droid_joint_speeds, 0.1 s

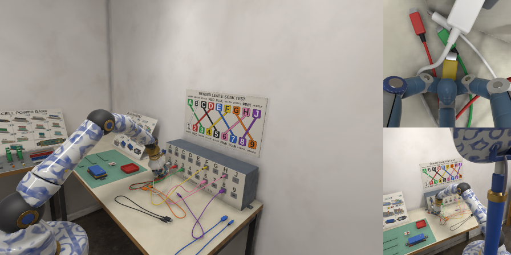R joints -9 43 7 81 -6 36 117, 672 160 1, 33 11 -94, -12 -98 -15, 10, tips 0 -9 133, 6 6 133, 18 -11 109. Torso joints 426. Base. Camera 30 -677 561, 70 67 -24, 70 -71 6

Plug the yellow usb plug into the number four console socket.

[0.00, 0.00, 0.00, 0.00, 0.00, 0.00, 0.00, 1.00, 0.000, 0.000, 0.000, 0.000, 0.000, 0.000, 0.000, 0.000, 0.000, 0.000, 0.000, 0.000, 0.00]
